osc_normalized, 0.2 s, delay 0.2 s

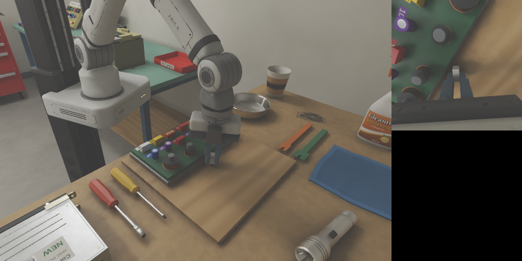R 607 -248 39, 0 0 -100, 97 26 0, 11. Camera 743 -713 443, -30 77 -55, 92 38 2

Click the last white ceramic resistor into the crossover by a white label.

[-0.071, 0.113, 0.171, -0.001, -0.002, -0.114, 1.00]
